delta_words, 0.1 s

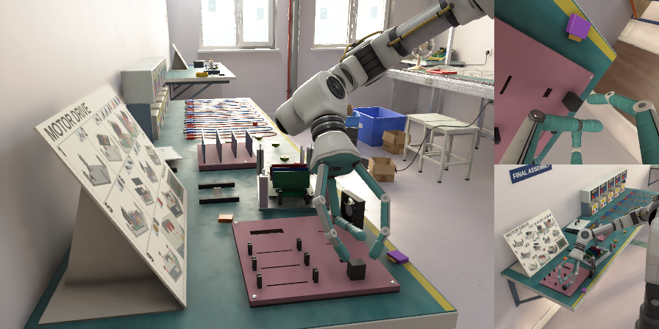R 158 315 510, 8 70 -71, 15 -72 -68, 42, tips 0 33 176, 22 12 200, -21 12 199. Base. Camera 361, 0 32 95, 100 1 0

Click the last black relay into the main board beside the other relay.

R right 1 up 15 near 1 tipaway 4 ccw 7 tipleft 7 close 1t500501500i500500500m500500500 B500500500
